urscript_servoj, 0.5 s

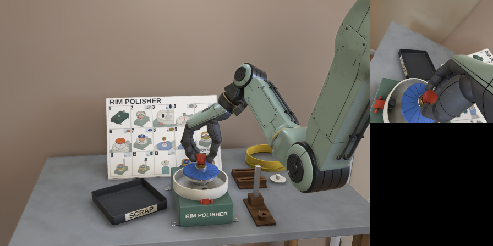R joints 16 15 99 30 -91 -50, 609 -36 167, 0 0 -100, 76 65 0, 28, tips 20 32 149, 27 80 150, 5 79 150, -16 78 145. Torso joints 765. Base. Camera -258 573 643, 79 -51 -34, -54 -84 1
servoj([0.2837, 0.2544, 1.7249, 0.5294, -1.5877, -0.8807])
rq_move(193)
set_thumb([0.020, 0.032, 0.149])
set_index([0.027, 0.080, 0.150])
set_middle([0.005, 0.079, 0.150])
set_ring([-0.016, 0.078, 0.145])
set_torso([0.765])
set_base([0.000, 0.000, 0.0000])

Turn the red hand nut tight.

rq_move(238)
set_thumb([0.023, 0.064, 0.137])
set_index([0.026, 0.061, 0.144])
set_middle([0.006, 0.066, 0.146])
set_ring([-0.016, 0.072, 0.145])
set_base([0.000, 0.000, 0.0005])
